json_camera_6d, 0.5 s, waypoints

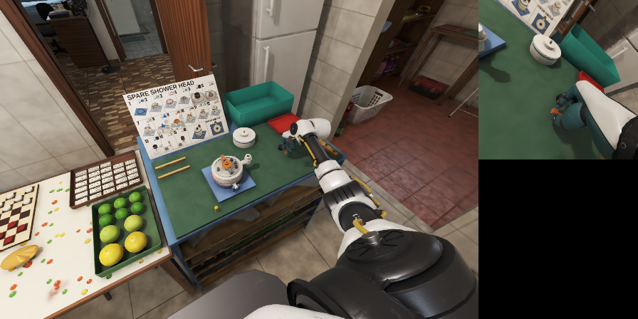R 217 -39 910, 0 68 73, -46 -65 60, 0, tips 15 36 124, 16 58 126, 7 43 69, -10 40 61, -21 40 55. Base. Camera 701, 0 -68 -74
{"arm": {"position": [0.217, -0.039, 0.910], "rotation": [-0.887, 0.341, -0.312, -0.462, -0.650, 0.603], "gripper": 0.000, "thumb": [0.015, 0.036, 0.124], "index": [0.016, 0.058, 0.126], "middle": [0.007, 0.043, 0.069], "ring": [-0.010, 0.040, 0.061], "little": [-0.021, 0.040, 0.055]}, "base": [0.000, 0.000, 0.000]}

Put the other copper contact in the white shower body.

{"arm": {"position": [0.151, -0.069, 0.823], "rotation": [-1.000, 0.014, -0.008, -0.016, -0.736, 0.677], "gripper": 0.000, "thumb": [0.016, 0.045, 0.122], "index": [0.018, 0.048, 0.123], "middle": [0.007, 0.043, 0.064], "ring": [-0.010, 0.041, 0.057], "little": [-0.021, 0.041, 0.051]}, "base": [0.000, 0.000, 0.000]}
